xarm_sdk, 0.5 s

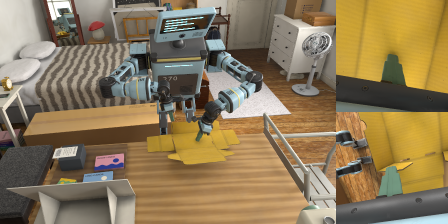R 413 -65 910, 2 20 -98, 100 1 2, 0. L 496 75 817, 1 -36 -93, -100 0 0, 0. Base. Camera 1683 -152 1767, -84 4 -54, 7 100 -3
right.set_servo_cartesian([413.3, -65.4, 910.5, 178.7, -11.7, 91.0])
right.set_gripper_position(0)
left.set_servo_cartesian([495.7, 74.5, 817.4, -179.7, -21.2, -89.8])
left.set_gripper_position(0)
base.move(0.0, 0.0, 0.0)

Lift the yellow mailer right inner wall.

right.set_servo_cartesian([433.0, -184.5, 880.8, 174.7, -16.2, 90.7])
left.set_servo_cartesian([492.7, 74.5, 807.5, -180.5, -20.8, -89.7])
base.move(0.0, -0.1, 0.0)
